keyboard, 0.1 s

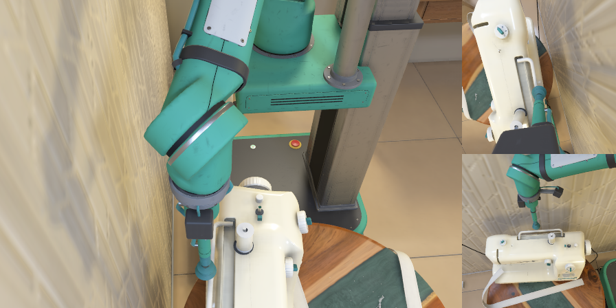R -34 616 311, 0 100 0, -100 0 2, 40. Camera 941, 0 75 67, 100 -1 0

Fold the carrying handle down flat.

> a3 r19 w7
